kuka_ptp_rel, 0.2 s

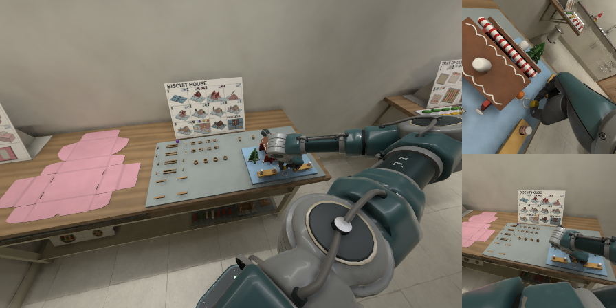R joints 83 104 -114 122 46 -88 137, 246 -525 61, 0 0 -100, -31 -95 0, 6, tips 16 30 124, 16 58 126, 6 45 66, -10 42 58, -22 41 53. Torso joints 710. Base. Head -43 49. Camera 108 -59 628, 48 -45 -75, -68 -73 0

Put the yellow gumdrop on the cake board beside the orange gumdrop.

PTP_REL {A1 -0.09, A2 -0.59, A3 -0.16, A4 -0.90, A5 0.10, A6 0.50, A7 -0.02}
GRIP(0.0)
